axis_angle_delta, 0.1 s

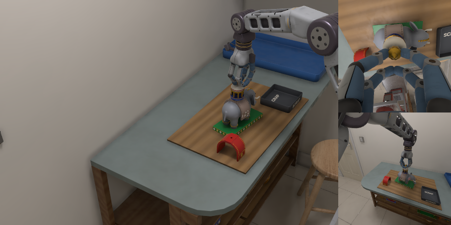R 883 -239 228, 0 0 -100, -23 -97 0, 18, tips 18 -16 147, 18 17 147, -18 4 142, -18 -7 143. Base. Camera 244 1106 1131, 49 -66 -58, -82 -57 -5

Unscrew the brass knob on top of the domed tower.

position: 0.0 -0.9 0.1; rotation: 0.00 0.00 1.00 28.5; gripper: 0.3; thumb: 0.0 2.1 -0.9; index: 0.0 -2.9 -1.3; middle: 0.0 -1.6 -0.8; ring: 0.0 1.6 -0.8
base: 0.0 0.0 0.0
